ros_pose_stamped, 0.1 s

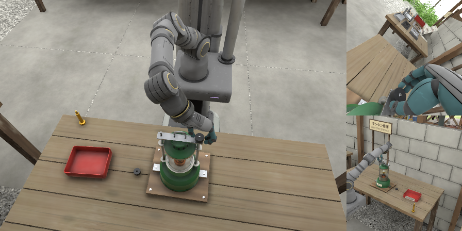R 548 57 292, 0 -1 -100, 17 99 -1, 28, tips 14 19 104, 18 58 106, 4 60 105. Base. Camera 907 44 868, -59 -11 -80, -15 99 -2
pose: {position: {x: 0.5483, y: 0.0569, z: 0.2919}, orientation: {x: -0.083, y: -0.997, z: 0.004, w: 0.001}}
gripper: {position: 0.0278}
thumb: {thumb_x: 0.0144, thumb_y: 0.0186, thumb_z: 0.1043}
index: {index_x: 0.0183, index_y: 0.0582, index_z: 0.1055}
middle: {middle_x: 0.0035, middle_y: 0.0598, middle_z: 0.1051}
base: {forward: 0.0000, left: 0.0000, turn_left: 0.000}

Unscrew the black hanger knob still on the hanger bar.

pose: {position: {x: 0.5477, y: 0.0567, z: 0.2908}, orientation: {x: -0.373, y: -0.928, z: 0.003, w: 0.000}}
gripper: {position: 0.0329}
thumb: {thumb_x: 0.0139, thumb_y: 0.0167, thumb_z: 0.1042}
index: {index_x: 0.0182, index_y: 0.0621, index_z: 0.1046}
middle: {middle_x: 0.0036, middle_y: 0.0621, middle_z: 0.1051}
base: {forward: -0.0003, left: 0.0000, turn_left: 0.000}
